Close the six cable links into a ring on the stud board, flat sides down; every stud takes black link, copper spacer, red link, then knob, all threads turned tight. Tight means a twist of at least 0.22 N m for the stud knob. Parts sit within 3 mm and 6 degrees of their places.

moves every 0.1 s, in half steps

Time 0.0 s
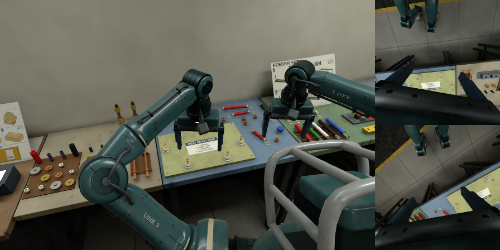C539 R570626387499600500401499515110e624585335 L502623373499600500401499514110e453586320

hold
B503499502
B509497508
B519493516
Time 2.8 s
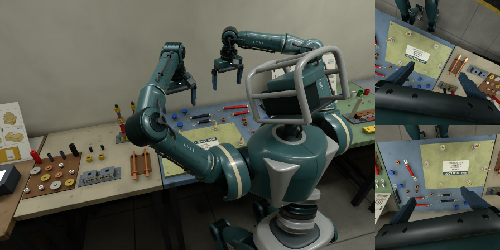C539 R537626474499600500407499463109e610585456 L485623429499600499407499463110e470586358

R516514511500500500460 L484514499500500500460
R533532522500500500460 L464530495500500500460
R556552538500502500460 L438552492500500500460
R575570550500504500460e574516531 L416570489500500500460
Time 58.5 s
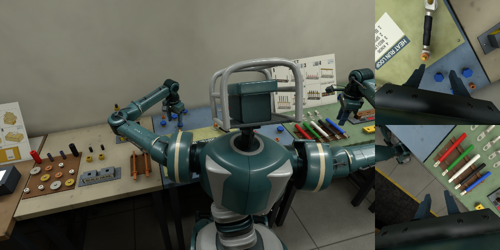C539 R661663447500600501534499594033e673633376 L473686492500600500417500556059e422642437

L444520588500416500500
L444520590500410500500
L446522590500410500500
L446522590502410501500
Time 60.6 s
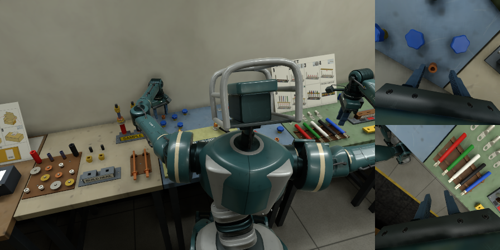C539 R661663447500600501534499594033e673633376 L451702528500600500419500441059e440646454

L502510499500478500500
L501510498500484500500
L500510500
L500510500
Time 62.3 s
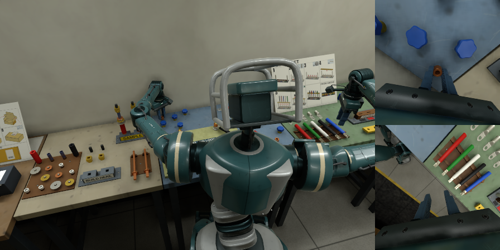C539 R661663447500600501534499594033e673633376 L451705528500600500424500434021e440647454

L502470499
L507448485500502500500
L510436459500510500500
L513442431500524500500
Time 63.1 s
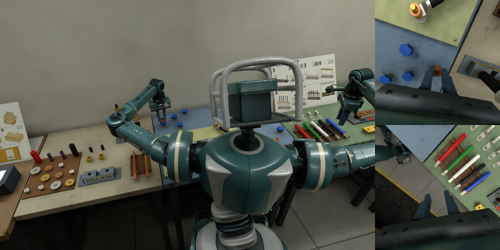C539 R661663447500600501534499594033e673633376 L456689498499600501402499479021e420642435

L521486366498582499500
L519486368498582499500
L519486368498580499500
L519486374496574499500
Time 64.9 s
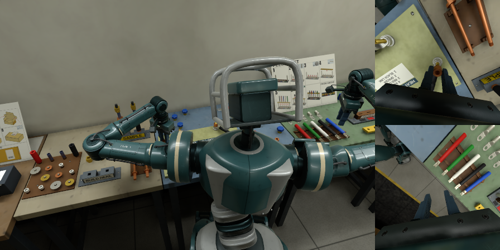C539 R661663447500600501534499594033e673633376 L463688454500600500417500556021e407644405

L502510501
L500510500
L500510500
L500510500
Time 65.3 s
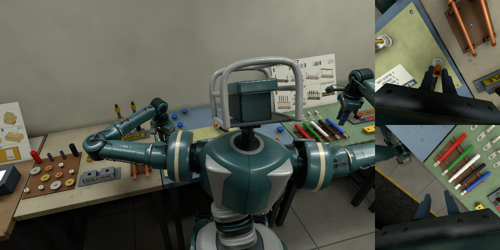C539 R661663447500600501534499594033e673633376 L463690454500600500417500556021e407644405

L500510500
L500510500
L500510500
L500512500
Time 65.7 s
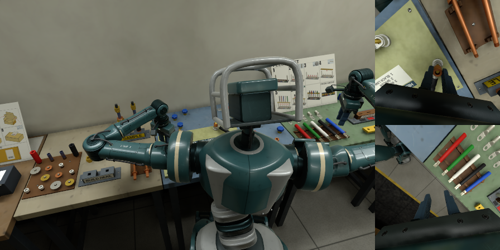C539 R661663447500600501534499594033e673633376 L463692454500600500417500556021e406644404

L500512500
L500510500
L500510500
L500510500
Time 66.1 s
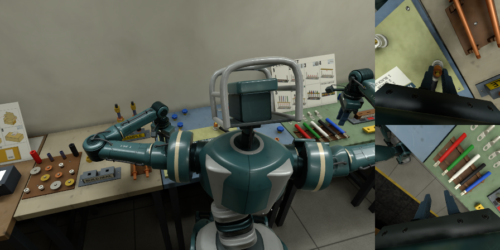C539 R661663447500600501534499594033e673633376 L463695454500600500417500556021e406645404

L500510500
L500508500
hold
hold
L500500500
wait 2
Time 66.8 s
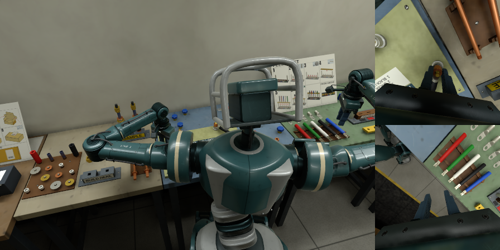C539 R661663447500600501534499594033e673633376 L463696454500600500417500556021e406645404

hold
R500500500500500500503 L500500500500500500512
hold
hold
hold
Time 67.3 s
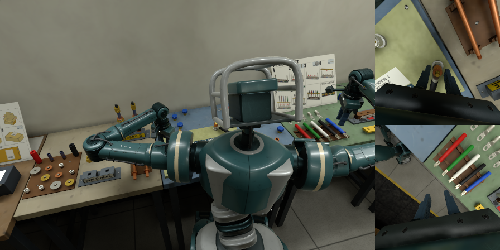C539 R661663447500600501534499594033e673633376 L463696454500600500417500556033e406645404

R498500501 L500498500
R488506513 L499482502
R472514529500502500500 L497460503
R449524551500506500500 L485432514
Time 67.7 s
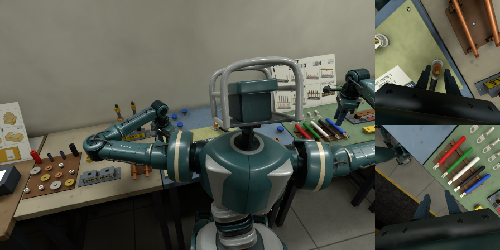C539 R658664450500600501534499594036e672631378 L463692454500600500417500556033e406644404

R431532569500510500500 L469410526
R419538580500514500500 L455400539
R419540582500518500500e466454586 L451400546
R437530564502516501500 L459424538
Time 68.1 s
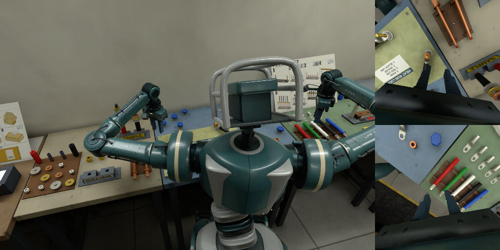C539 R643672466500600500543500590036e667621394 L454672462500600500417500555033e407643409

R458520542502512501500 L472450525
R470514529502508501500 L480464517
R473512527502508501500e493496515 L484466518e505480510
R473512527500508500500e484492531 L482468518e506468502
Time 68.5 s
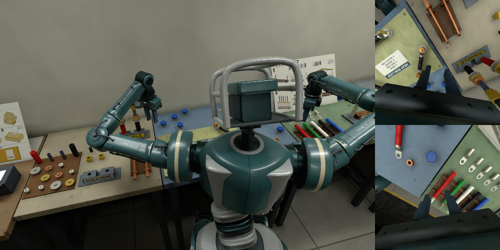C539 R635676473500600501550499587036e663619403 L449662466500600500417500555033e409640412

R473512527500508500500e479490534 L483466516500500500500e504466501
R467516534500508500500 L479462521e506462502
R458522544500510500500 L474452525e509454505
R451524550500512500500 L471444527e511446503
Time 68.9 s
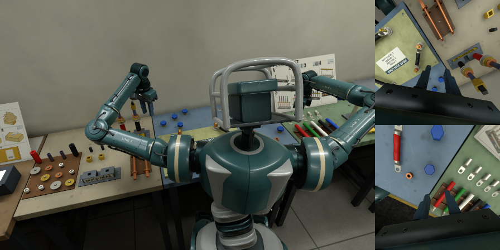C539 R627680481500600501555499583036e658617412 L445654471500600499417500555033e410632413

R443528558500516500500 L472446525e513448504
R431532569500518500500 L472452523e514452502
R419538580500520500500 L480464519e512464502
R414540585502522501500 L489482509
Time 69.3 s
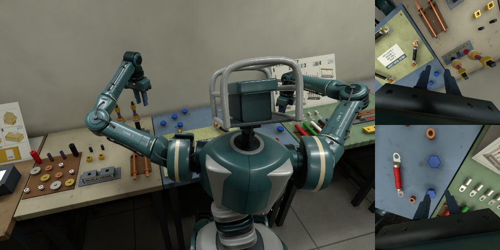C539 R613686495500600500565500576036e645618428 L439644476500600499417500555033e413622414

R416540583502522501500
R419538580502518501500
R428534572502512501500
R443528558502508501500
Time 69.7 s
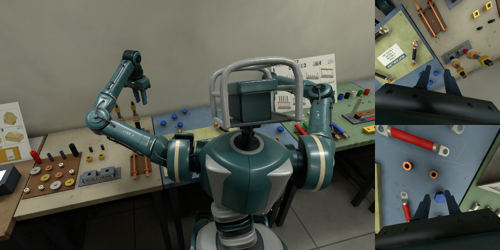C539 R596695512499600500575500566036e625626443 L439643476499600499417500555033e413621414

R461522540
R479518523
R492516512
R498514506500500500500
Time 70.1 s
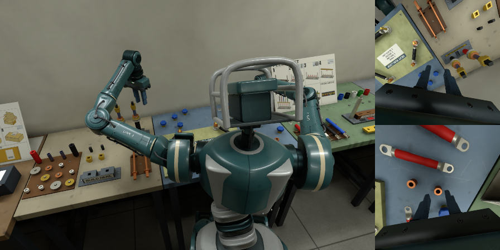C539 R590699518499600501576500565036e616632448 L439643476499600499417500555033e413621414

R499510502
R500506500
hold
hold
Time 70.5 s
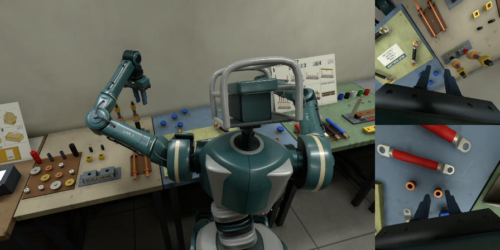C539 R590701518499600500576500565036e615633448 L439643476499600499417500555033e413621414

hold
R502502501
R502506501
R502510501
R499512502
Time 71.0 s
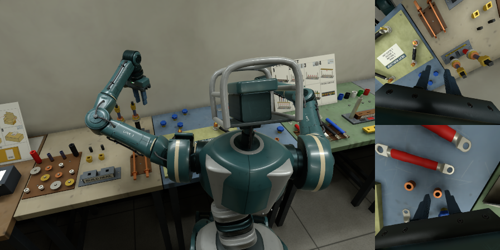C539 R590702518499600500576500565036e615633448 L439643476499600499417500555033e413621414

R499510502
R500510500
R500510500
R500512500
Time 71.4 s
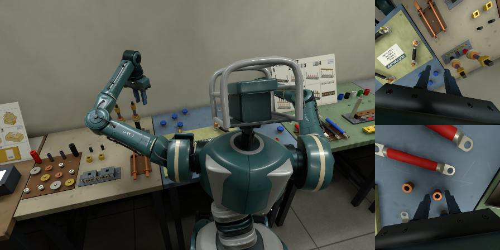C539 R590704518499600500576500565036e615635448 L439643476499600499417500555033e413621414

R500508500
R500504500
hold
hold
R498500499500500500475
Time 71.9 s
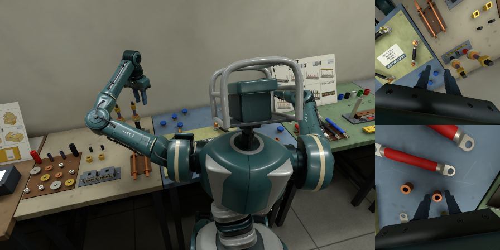C539 R590705518499600501576500565036e615635448 L439643476499600499417500555033e413621414

hold
R500500500
hold
hold
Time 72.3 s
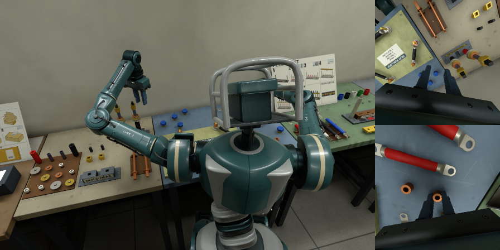C539 R590705518499600501576500565020e615635448 L439643476499600499417500555033e413621414

hold
R501498498
R498482493
R494462484
R477456458
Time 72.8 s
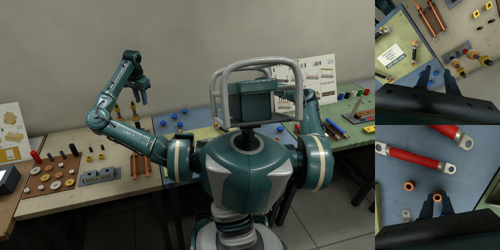C539 R589702517499600501576500565020e617632447 L439643476499600499417500555033e413621414

R459462427e540436472
R446468402
R439468392500500500500 L500500500
R434470386
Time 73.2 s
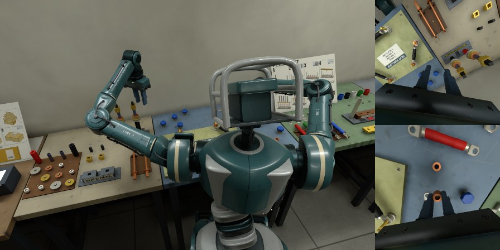C539 R579694498499600501576500565020e625619441 L439643476499600499417500555033e413621414

R432468386
R434470386498498499500e497448474
R435470391e488450478
R443474404e486460483
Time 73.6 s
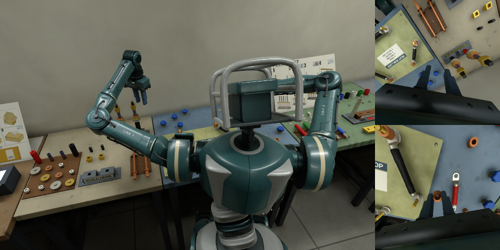C539 R565688474500600501575499566020e625608435 L439643476499600499417500555033e413621414

R452478423e485470487
R467490448499500502500e488480492
R479502466
R491508483
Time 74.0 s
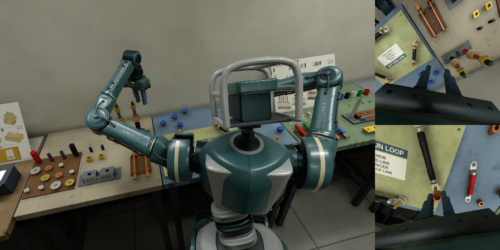C539 R557685461499600501575500566020e623603433 L439643476499600499417500555033e413621414

R495510494
R498508499
R500506500
hold
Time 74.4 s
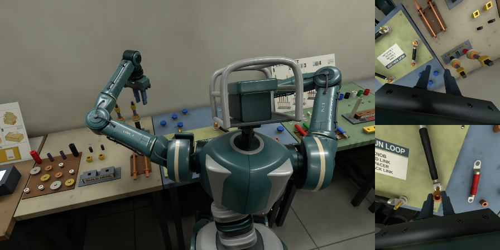C539 R557687461499600501575500566020e622603434 L439643476499600499417500555033e413621414

hold
hold
R499502502
R499506502
R499508502
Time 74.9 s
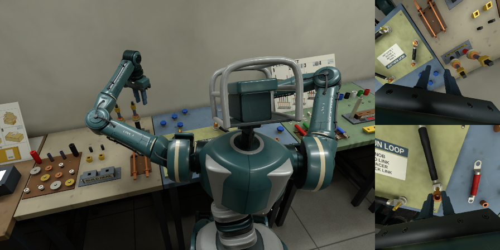C539 R557688461499600501575500566020e622604434 L439643476499600499417500555033e413621414

R500510500
R500510500
R500510500
R500510500
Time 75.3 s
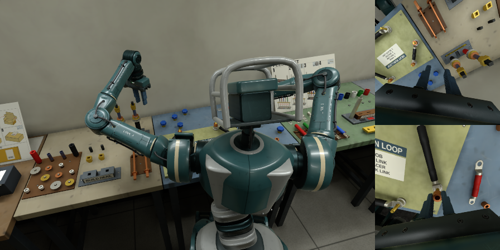C539 R557690461499600501575500566020e622605435 L439643476499600499417500555033e413621414

R500512500
R500510500
R500510500
R500510500
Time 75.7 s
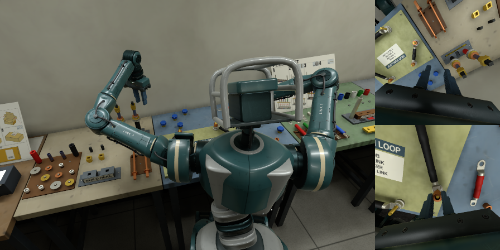C539 R557692461499600501575500566020e622606436 L439643476499600499417500555033e413621414

R500510500
R500510500
R500512500
R500512500
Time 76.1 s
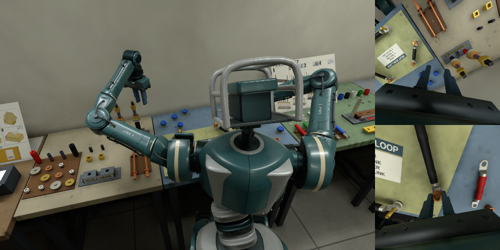C539 R557695461499600501575500566020e621607436 L439643476499600499417500555033e413621414

R500510500
R500506500
hold
R500502500
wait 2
R500502500500500500516
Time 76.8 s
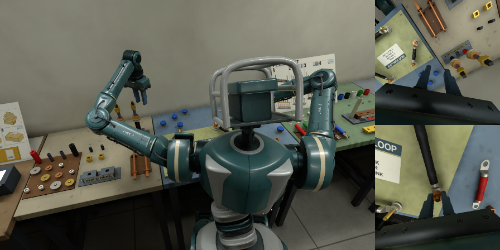C539 R557696461499600501575500566020e621607437 L439643476499600499417500555033e413621414

hold
hold
hold
R500490500
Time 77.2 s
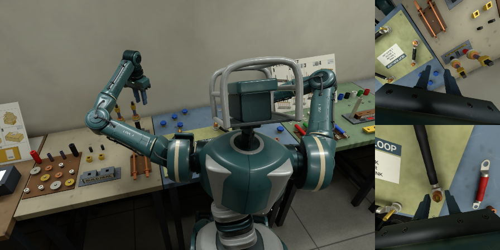C539 R557696461499600501575500566036e621607437 L439643476499600499417500555033e413621414

R501470502
R509454505
R527452506500498500500
R552468507500496500500
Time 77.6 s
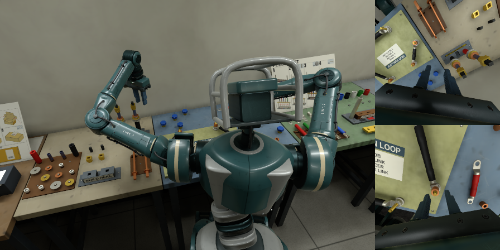C539 R559688462499600501575500566036e625605434 L439643476499600499417500555033e413621414

R581496508500492500500
R603520510498488499500e576518464
R616534512498486499500
R614534511501486498500
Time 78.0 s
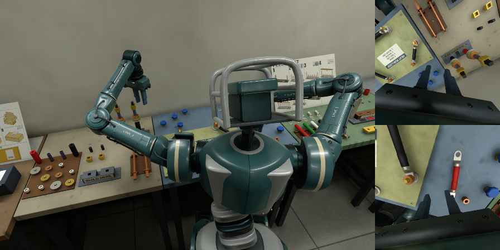C539 R580690464499600501570500572036e640608426 L439643476499600499417500555033e413621414

R610534508501486498500
R598532507500488500500e569552458
R577526507500492500500e552546466
R553520505501496498500e529530480
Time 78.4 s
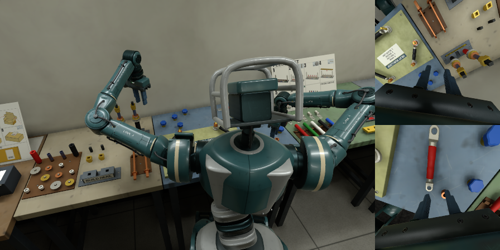C539 R601697466499600501563500577036e654618417 L439643476499600499417500555033e413621414

R530516503501498498500e516520490
R514516502e511520497
R506512502e506518502
R502508501e504514501
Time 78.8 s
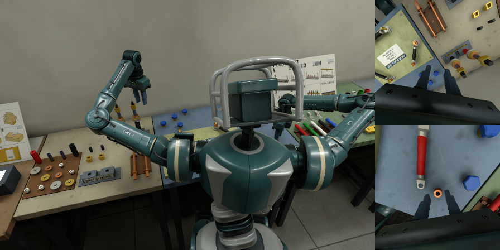C539 R605700466499600501563500578036e657622416 L439643476499600499417500555033e413621414

R500506500
hold
hold
hold
R500502500
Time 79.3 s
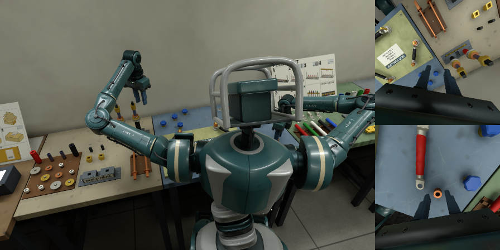C539 R605701466499600501563500578036e658623416 L439643476499600499417500555033e413621414

R500506500
R500510500
R500510500
R499510502
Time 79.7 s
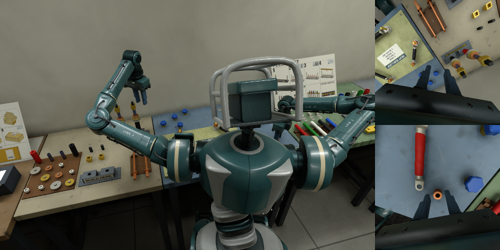C539 R605703466499600501563500578036e657624416 L439643476499600499417500555033e413621414

R499510502
R500510500
R500510500
R500508500
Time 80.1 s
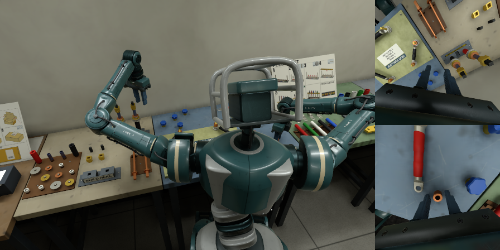C539 R605705466499600501563500578036e657625417 L439643476499600499417500555033e413621414

hold
hold
hold
R500500500500500500475
hold
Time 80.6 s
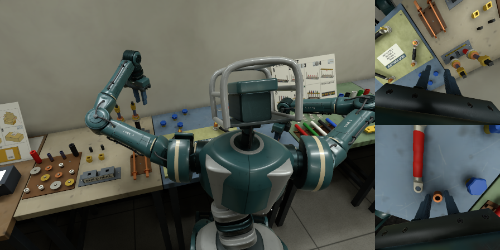C539 R605705466499600501563500578027e657625417 L439643476499600499417500555033e413621414

hold
hold
hold
hold
R499492496
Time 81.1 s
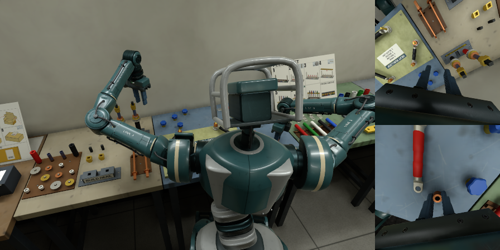C539 R605705466499600501563500578020e657625417 L439643476499600499417500555033e413621414

R495472490
R476460482500496500500
R444462471500488500500
R416470460498476499500
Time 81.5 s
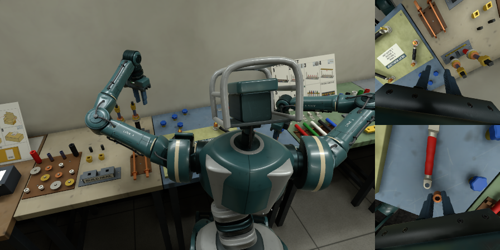C539 R599699462499600501559499580020e656622417 L439643476499600499417500555033e413621414

R395472454498464499500e449466543
R385474451500454500500e437464550
R383474450500450500500e428468553
R384474448499448502500e422472552
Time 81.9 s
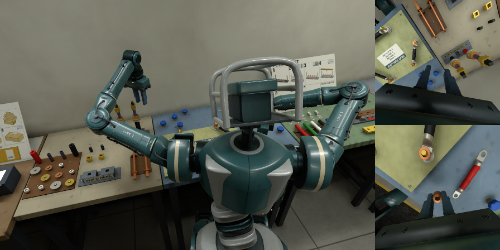C539 R576693452500600501532499595020e643615427 L439643476499600499417500555033e413621414

R383474450499448502500
R383474450500450500500
R385476451498452499500
R397478454498460501500
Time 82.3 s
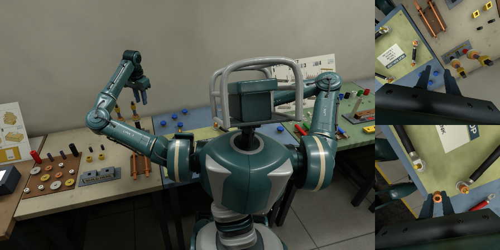C539 R551687441500600500495500600020e623610437 L439643476499600499417500555033e413621414

R413480463499474502500
R437488475499488502500
R461498484e459492504
R480506492499498502500
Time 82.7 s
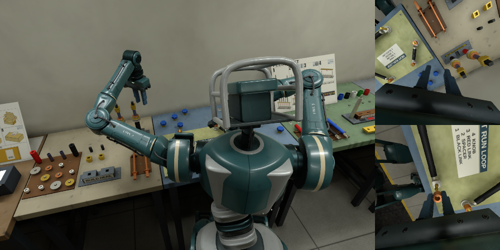C539 R537685435500600499483500598020e609608441 L439643476499600499417500555033e413621414

R491510495
R498510499
R500508500
hold
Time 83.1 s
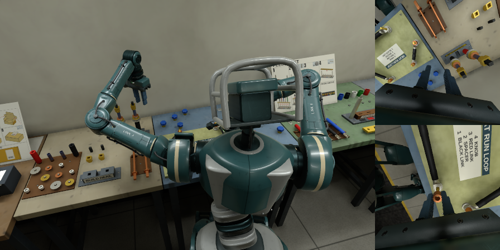C539 R535687434499600499482500598020e608609441 L439643476499600499417500555033e413621414

hold
hold
R499502502
R499506502
R498510499
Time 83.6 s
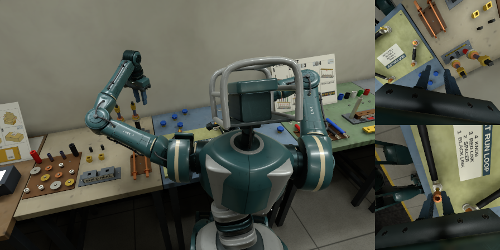C539 R535688434499600500482500598020e608609442 L439643476499600499417500555033e413621414

R498510499
R500510500
R502510501
R500512500
